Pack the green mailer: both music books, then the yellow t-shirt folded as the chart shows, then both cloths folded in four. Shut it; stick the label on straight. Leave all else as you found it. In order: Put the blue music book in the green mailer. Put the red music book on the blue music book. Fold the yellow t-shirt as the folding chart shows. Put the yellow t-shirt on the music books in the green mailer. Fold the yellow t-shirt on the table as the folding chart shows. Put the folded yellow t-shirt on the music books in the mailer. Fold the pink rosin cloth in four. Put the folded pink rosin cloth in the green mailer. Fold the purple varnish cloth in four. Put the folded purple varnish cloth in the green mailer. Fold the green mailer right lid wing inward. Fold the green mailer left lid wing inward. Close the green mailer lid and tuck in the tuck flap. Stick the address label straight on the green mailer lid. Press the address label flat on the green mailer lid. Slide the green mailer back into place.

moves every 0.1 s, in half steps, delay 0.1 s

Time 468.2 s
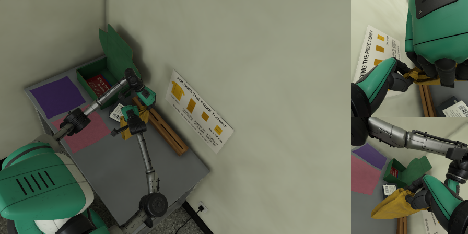C556 R496808440503594533457471585001t515544622i521560626m505559626r487551621l472553609e533791328 L519806459503597525414490550000t517454621i520438626m503439626r487447622l473444609e440800423

B502519500
B503526500
B504534500
B504540500
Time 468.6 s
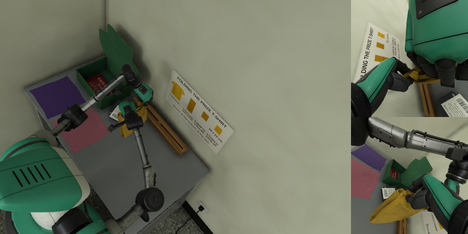C556 R490808448503594533457471585001t515544622i521560626m505559626r487551621l472553609e527791336 L513806468503597525414490550000t517454621i520438626m503439626r487447622l473444609e434800432

B504546500
B505550500
B506555500
B506559500
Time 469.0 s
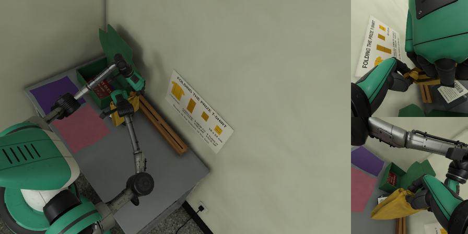C556 R478808465503594533457471585001t515544622i521560626m505559626r487551621l472553609e515791353 L501806485503597525414490550000t517454621i520438626m503439626r487447622l473444609e422800449

B506563500
B507565500
B507566500
B507565500
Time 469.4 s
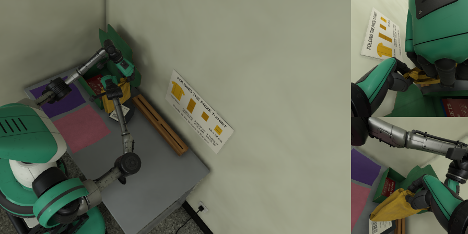C556 R461808490503594533457472586001t515544622i521560626m505559626r487551621l472553609e500791375 L483806510503597525414490550000t517454621i520438626m503439626r487447622l473444609e407800471

B506565500
B506564500
B506561500
B506557500
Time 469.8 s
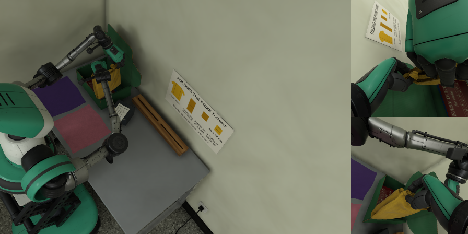C556 R447808509503594533457472586001t515544622i521560626m505559626r487551621l472553609e484791396 L470806529504597525414490550000t517454621i520438626m503439626r487447622l473444609e392800492

B506554500
B505549500
B504543500
B504537500
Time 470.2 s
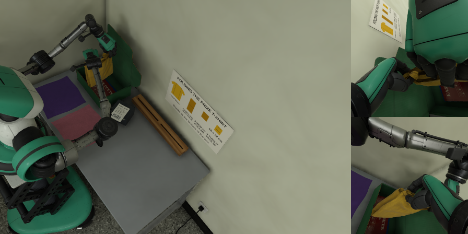C556 R434808528503594533457472586001t515544622i521560626m505559626r487551621l472553609e472791413 L457806548504597525414490550000t517454621i520438626m503439626r487447622l473444609e380800509

B503531500
B502523500
B502516500
B501508500
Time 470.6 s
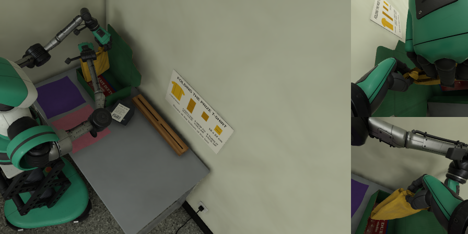C556 R429808535504594533457472586001t515544622i521560626m505559626r487551621l472553609e466791422 L452806555504597525414490550000t517454621i520438626m503439626r487447622l473444609e374800518

hold
hold
hold
hold
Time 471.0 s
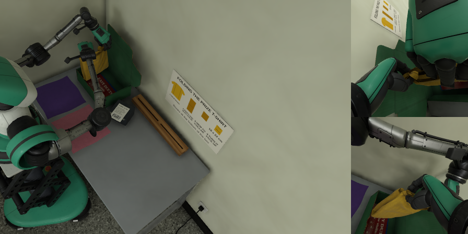C556 R429808534503594533457471586001t515544622i521560626m505559626r487551621l472553609e466791422 L452806554503597525414490550000t517454621i520438626m503439626r487447622l473444609e373800518

hold
hold
hold
hold
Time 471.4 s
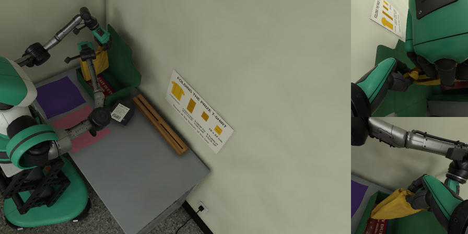C556 R429808535503594533457472586001t515544622i521560626m505559626r487551621l472553609e466791422 L452806555503597525414490550000t517454621i520438626m503439626r487447622l473444609e373800518

hold
hold
hold
hold
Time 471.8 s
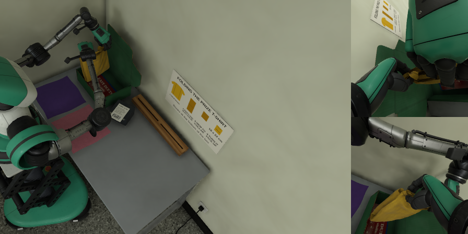C556 R429808535503594533457472586001t515544622i521560626m505559626r487551621l472553609e466791422 L452806554503597525414490550000t517454621i520438626m503439626r487447622l473444609e373800518

hold
hold
hold
hold
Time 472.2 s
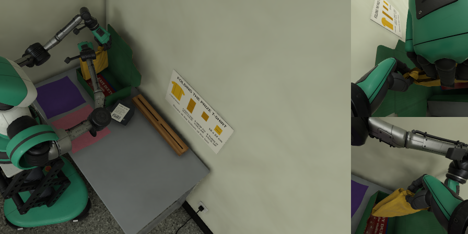C556 R429808535503594533457472586001t515544622i521560626m505559626r487551621l472553609e466791422 L452806554503597525414490550000t517454621i520438626m503439626r487447622l473444609e373800518

R499498510502500501500 L499500510
R500496521 L497500521
R498494533504498501500 L498498533502500501500
R499494541507498501500e479486522 L498498540
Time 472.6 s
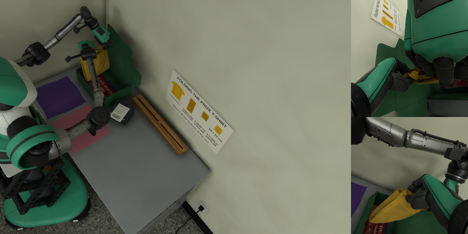C556 R429807540502594535456470585001t515544622i521561626m505559626r487551621l472553609e463791425 L452806559503597525414489550000t517454621i520438626m503439626r487447622l473444609e374798518

R498494546509500502500e479476524 L496500544503500500500
R497492547507500504500e475470526 L494500547503498500500
R492494543507498504500e474476525 L491498545
R489494538509498502500e476480519 L489498538504500501500
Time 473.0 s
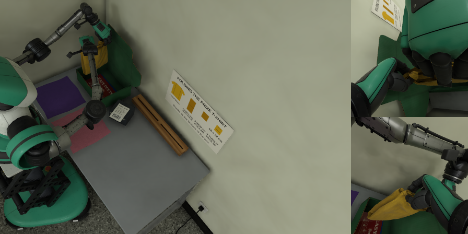C556 R428806548500592539456465583001t515544622i521561626m505559626r487551621l472553609e458786430 L451806568503597526414489550000t517454621i520438626m503439626r487447622l473444609e375791519

R485504530510498503500e483488514 L484506531
R484512525510500503500e487494510 L481514526503498503500
R482528521509500502500e488502508 L481528523503498503500
R483542520509498502500e488510508 L483542520502498504500
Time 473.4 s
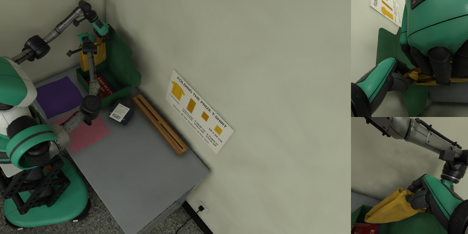C556 R425809554498590544457459580001t515544622i521561626m505559627r487551621l472553609e455784432 L447809574501596528414487549001t517454621i520438626m503439626r487447622l473444609e374790520

R486548517507498504500e489512507 L486546517502500504500
R491548511 L490546512
R495544506 L495546506502500501500
R496544502 L496544502
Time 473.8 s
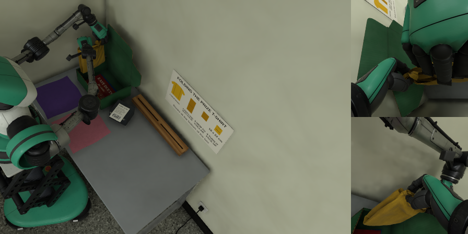C556 R422820557496588547457456579001t515544622i521561626m505559627r487551621l472553609e452788434 L445820577499596529414484548001t517454621i520438626m503439626r487447622l473444609e373794520

R499544502 L497542500
R500544500 L498542499
R500540500 L498542499
R500536500 L500536500
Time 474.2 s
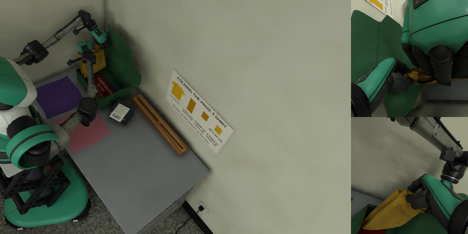C556 R422828557496588547457456579001t515544622i521561626m505559627r487551621l472553609e451793434 L444828577499596529414484548001t517454621i520438626m503439626r487447622l473444609e371799519

R500528500 L500528500
R498518499 L498520499
R498510499 L498510499
hold
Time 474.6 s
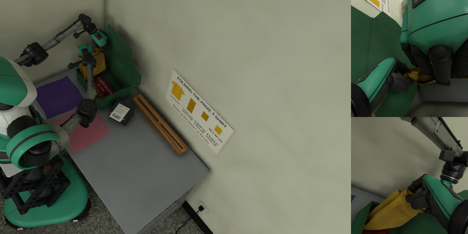C556 R422833557496588547457456579001t515544622i521561626m505559627r487551621l472553609e450795434 L444833577499596529414484548001t517454621i520438626m503439626r487447622l473444609e370801519

hold
hold
hold
hold
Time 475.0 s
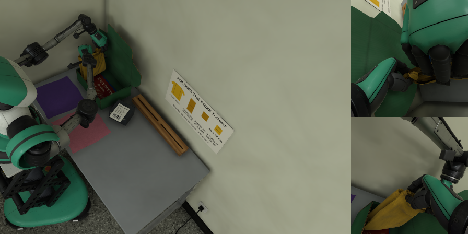C556 R422833557496588547457456579001t515544622i521561626m505559627r487551621l472553609e450796434 L444833577499596529414484548001t517454621i520438626m503439626r487447622l473444609e370801519

hold
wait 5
R500506497 L501506498
R501514496499500502500 L501514496
R502522494497500500500 L501520493
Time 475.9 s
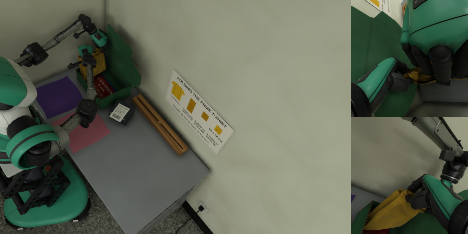C556 R422834557496588547457456579001t515544622i521561626m505559627r487551621l472553609e450796434 L444834577499596529414484548001t517454621i520438626m503439626r487447622l473444609e370802519

R504526493497500500500 L503522490
R509526487497500500500 L509524487
R516524482496500499500e518502489 L516524482
R522524474494502498500 L522522474
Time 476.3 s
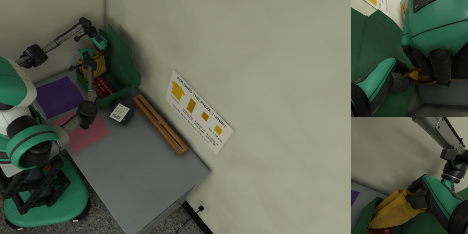C556 R423839555496589545457458580001t515544622i521561626m505559627r487551621l472553609e451798432 L446839575499596529414484548001t517454621i520438626m503439626r487447622l473444609e370805518

R529526469494502498500 L529522467
R533526465494502498500 L531524463
R533528465493500499500 L533526465
R533528465494500498500 L533528465
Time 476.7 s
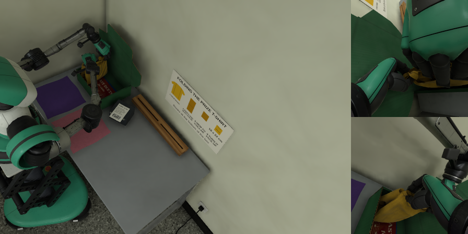C556 R430845549498591541457462582001t515544622i521561626m505559627r487551621l472553609e458799427 L452844568499596529414484548001t517454621i520438626m503439626r487447622l473444609e372809515

R533530465494500498500 L531530463
R531532463494502498500 L532530462
R531534466491502498500 L531532463500500497500
R531536466490502497500e518502482 L531534463
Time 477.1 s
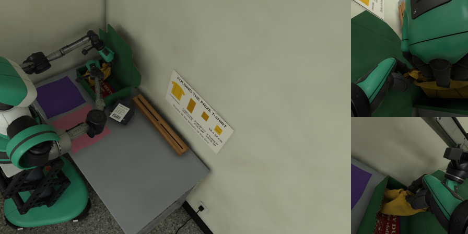C556 R437851541500593537457466584001t515544622i521561626m505559627r487551621l472553609e463801422 L459850561499596529414484548001t517454621i520438626m503439626r487447622l473444609e375813512

R530538468490500497500e516502482 L529536467498502496500
R529536469491500495500 L527536468
R526536472490502497500 L525534471498502496500
R524532475490502497500 L522530474
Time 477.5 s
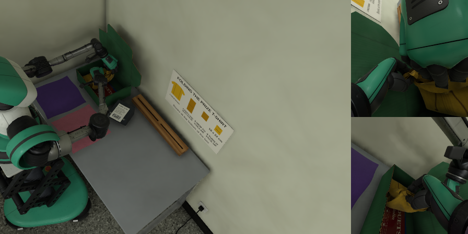C556 R443859535503595531457473586001t515544622i521560626m505559627r487551621l472553609e466802418 L465858554501596528414487549000t517454621i520438626m503439626r487447622l473444609e377816508

R519530477490502497500 L519530477497500497500
R517528480491502495500l500499500 L518528479497500497500
R517528480491502495500r500499500 L518528479
R517526483490502497500 L516526482500502497500
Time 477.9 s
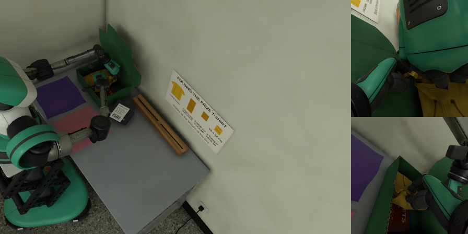C556 R448866530506597524457481588001t515543622i521560626m505559626r487551621l472553609e467803417 L470865549503596526414489550000t517454621i520438626m503439626r487447622l473444609e379818506

R514524486490502497500 L513524485
R509518489493500496500 L510518488500500497500
R506512492495500496500 L506512492
R504506495t504526487 L502506494498500499500
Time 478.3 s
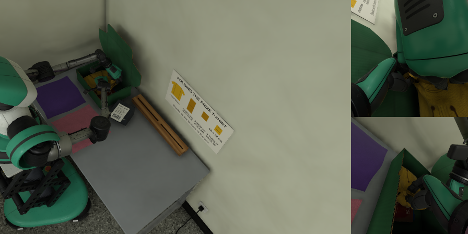C556 R450870527508598519457487589001t515543622i521560626m505558626r487550621l472552609e467804417 L472869546505596526414491550000t517454621i520438626m503439626r487447622l473444609e380819504

Rm500488494
hold
Ri499478491 L500498500
hold
R503502497497500500500 L503502497498500499500
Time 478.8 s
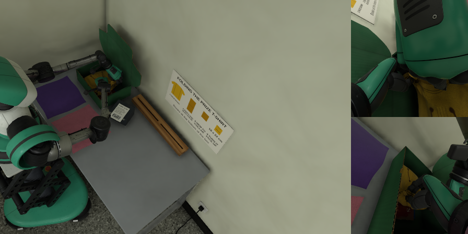C556 R450871527509598518458487590001t514543622i519560626m504558626r487550621l472552609e467804417 L472869546505597525414491550000t517454621i520438626m503439626r487447622l473444609e381819504

R505506494 L505506494498500496500
R506510490497502500500m501488494 L508512491497502495500
R508514488497502497500 L509514489497502495500
R510516488495502496500 L508516488495502493500
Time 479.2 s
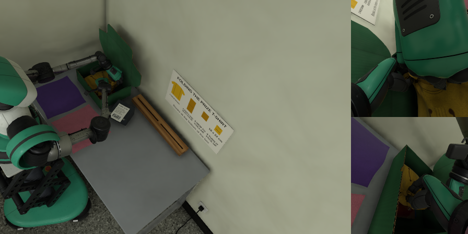C556 R451873525509598516458489590001t514543622i518560626m504558626r487550621l472552609e467804416 L473871545508597524414494551000t517454621i520438626m503439626r487447622l473444609e381819503

R510516488494500498500 L508516488497502492500
R509518489491500498500 L506518490495502490500
R508518491491502495500 L508518491493504489500
R505516494491502495500 L505518494492504488500
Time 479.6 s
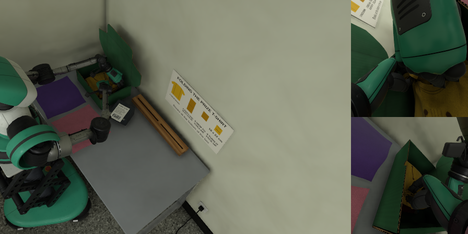C556 R454876523511599512458494591001t514543622i518560626m505558626r487550621l472552609e466805417 L475874542514597520415501552000t517454621i520438626m503439626r487447622l473444609e381821502

R507512495493502496500 L504512493493502489500
L501508496m502511495
hold
R498500499498500499500
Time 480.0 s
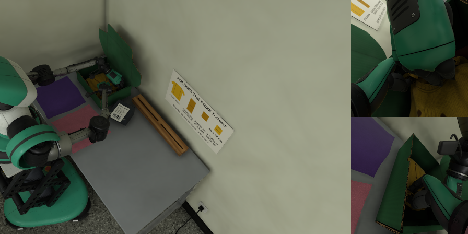C556 R455879522514599507459499591001t514543622i518560626m505558626r487550621l472552609e466805418 L476877541520597517416508553000t517454621i520438626m504439626r487447622l473444609e381821501

Lt502478488
hold
hold
hold
hold
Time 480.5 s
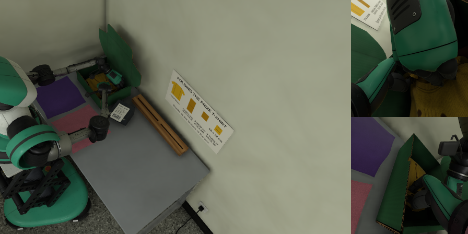C556 R454879522514599507459500591001t514543622i518560626m505558626r487550621l472552609e465804418 L476877541520597517416508553000t517454621i520438626m505439626r487447622l473444609e381821501

R501502498
hold
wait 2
R499500502e499494504 L500500500498502499500
R497500503t504521490i502481493m500490495r500501500l500501500 L499500502t502481491i500520493m500510496
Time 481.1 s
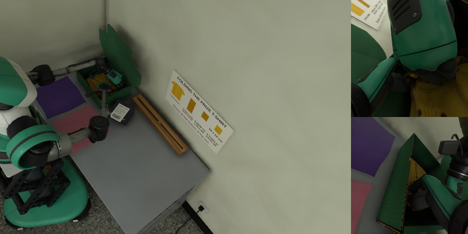C556 R455879522514599507459500591001t514543622i518560626m505558626r487550621l472552609e465804418 L476877541520597516416508554000t517454621i520438626m505439626r487447622l473444609e381821501

R496498505t502506498i502490497m500496498r500506500l500505500 L496498505t501488495i500516495m500508497r500498500l500498500
R493498505497500500500t501494502i502497499m499500499r500508500l500508500 L493498505t499502500i500508497m500504498r500495500l500495500
R493498505t500488502i500503499m500505499r500507499l500511500 L493498505498500499500t498514503i499500499m500499499r500493499l499491500
R495496506498500499500t500492502i500500499m500501499r500505500l500505500 L495498506t497512503i499501499m500501499r500494500l500495500
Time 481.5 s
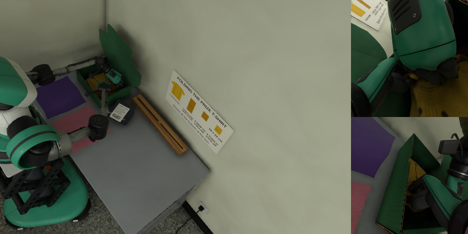C556 R454879523514599506459501591010t515535624i521560625m504560625r487558621l472562609e464804419 L475877542521597515416509554008t516462623i521440625m504439625r487441621l472438609e381821502

R496496505498502499500t500488501i500506500m500506500r500508500l500507500 L496496505498500496500t498517502i500494500m499494500r500491500l500493500
R497496503496502499500t500496500i500502500m500502500r500504501l500502500 L497496503498502496500t499507501i500497500m500498500r500496500l500497500
R499494502493502496500t500494499i500506500m500506500r500507501l500507500 L497496500497502495500t500506500i500494500m500494500r500494500l500494500
R499490502490502494500t500501499i500502500m500501500r500502500l500502500 L500490500497502492500t500501500i500498500m500498500r500498500l500497500
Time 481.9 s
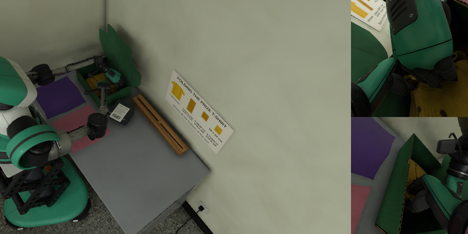C556 R453878523516599502460504592020t515528625i521563625m504564625r487564622l472566610e463803421 L475876543524596514417512555022t515472625i521435625m504436625r487435622l472433609e380821502

R500488500485502493500t500497500i500505500m500504500r500505500l500505500 L500488500493502489500t500502500i500497500m500496500r500496500l500496500
R503486500482502493500 L501486498492504488500i500498500
R504488495481502492500 L504488493493504489500
R508488491482504493500t500499500i499500500r501500500l501500500e483496517 L508492488495502493500i500500501m500500501r501500500
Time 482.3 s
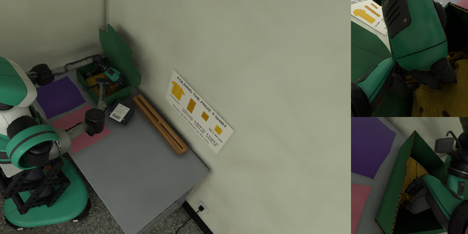C556 R454876523521597491462517591027t515526625i521568625m504568625r487569622l472571610e459800426 L476873542531595509420521556027t515474625i521432625m504432625r487431622l473430609e379822502

R510490488485504493500t500501500i500499500r500499500l500499500e489502509 L510492485497502495500i500501500m500501500r500501500
R512490486488502495500e496500505 L513488485i500501500l500501500
R509480489e507498498 L510482488
R505468494e515492489 L506468492500498503500
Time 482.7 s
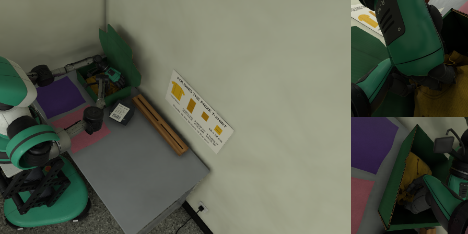C556 R456872520524595483464525590026t515526625i521567625m504568625r487568622l472570610e459800426 L478870539533594507421524556026t515474625i521433626m504433625r487432622l473430609e379823501

R502454494504500501500 L504452495503498505500
R502442494509498502500t500499500i500501500r500501500l500501500 L504440495505498507500i500499500m500499500r500499500l500499500
R503440490510500506500 L501440498503496508500
R505446485510504506500t500498500i500502500m500501500r500502500l500502500 L496446499503494508500t500501500i500498500m500498500r500498500l500498500
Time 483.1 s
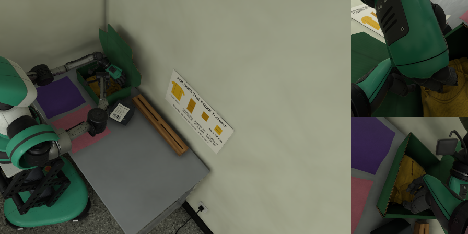C556 R457862519522597488463520591027t515526625i521568625m504568625r487568622l472570610e465796422 L478860539529595510419519555027t515474625i521432626m504432625r487432622l473430609e378823502

R508452475510510506500 L488452498502494507500
R511452465512514508500t500498500i500502500m500502500r500502500l500502500 L481454497502492507500t500502500i500498500m500498500r500498500l500498500
R513454454512520510500 L474454496502490507500
R514458446512524510500t500498500i500502500m500502500r500502500l500502500 L471456494500490506500t501502500i500498500m500498500r500498500l500498500
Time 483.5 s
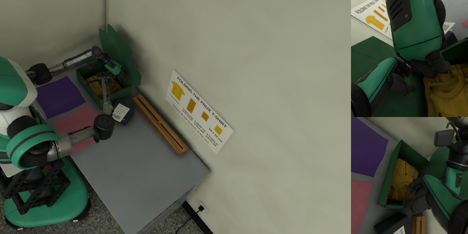C556 R459852513516598494472510595031t515524625i521570625m504570625r487570622l472572610e475793410 L475850538524596514415514551031t514476625i521430626m504430625r487430622l473428609e375824504

R514462446511524509500e539482433 L470460495500490506500
R513466451509522508500t500498500i500502500m500502500r500502500l500502500 L473466498499490504500t500502500i500498500m500498500r500498500l500498500
R510474461506516505500 L477474499499492504500t500502500
R506482471505512504500 L483482499500494503500
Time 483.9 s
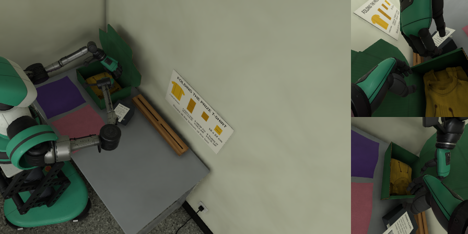C556 R461845503511599499487502599034t515522625i521572625m504572625r487573622l472574610e482790397 L469844537519597515411511545035t515478625i521428626m504428625r487428622l473426609e370825505

R505490485
L497496500
R500500500499500502500
hold
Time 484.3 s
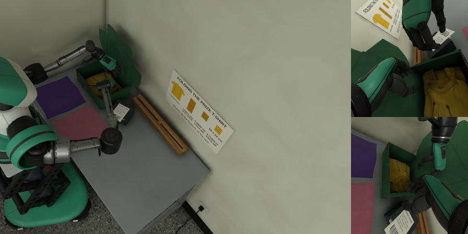C556 R462844501509600500489501599035t515522625i521572625m504572625r487573622l472575610e483790395 L468842537519597516410510543036t515478625i521428626m504428625r487427622l473425609e369826506

hold
R494506513501494498500 L502506501500502503500
R487514531503488497500 L507512504500504503500
R480522548503480497500 L513520506502506504500
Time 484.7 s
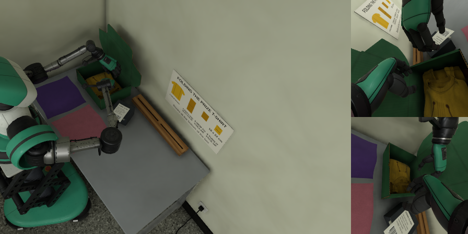C556 R461845504510599501485500599035t515522625i521572625m504572625r487573622l472575610e481791398 L468843538518597516411509545036t515478625i521428626m504428625r487427622l473425609e370825506

R476526559504476495500 L513526509502508504500
R474528565507472495500 L513530509503510505500
R472532563507472495500i500499500m500499500r500499500l500499500 L515532507503510505500t500499500i500501500m500501500r500501500l500501500
R476536553505476497500 L515534505503508505500
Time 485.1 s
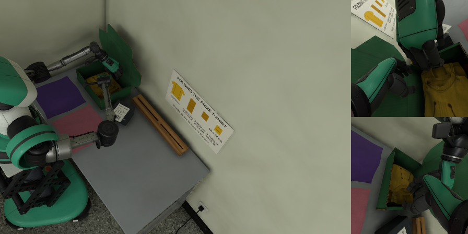C556 R456851517512599506467498594035t515522625i521572625m504572625r487573622l472575610e475795409 L471850540515598516414505550036t515478625i521428626m504428625r487427622l473426609e375822506

R482540540505482497500 L510538503503506505500
R491544523504490498500e480520520 L507544501
R498548509506496500500e489520509 L504548498503502503500
R502554501504498501500 L501556496
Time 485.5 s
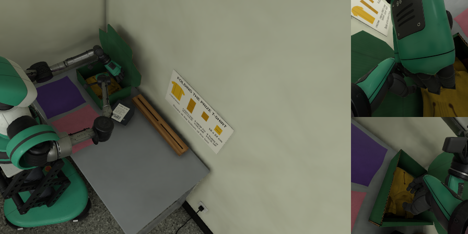C556 R453861522512599510459496591034t515522625i521571625m504571625r487572622l472574610e470800414 L473859540512598517415501553034t515478625i521429626m504429625r487428622l473426609e378821504

R503558497 L501556496502500501500
R501554496 L500552497
R501544498 L500542500
R500534500 L500536500
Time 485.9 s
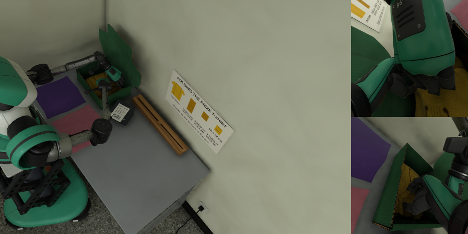C556 R453873522512599511459495591034t515522625i521571625m504571625r487572622l472574610e468806414 L473870540512598518415501553034t515478625i521429626m504429625r487428622l473426609e378822503

R498530499 L498530499
R501526498 L500526497
R500524500 L498522499
R500516500 L500516500
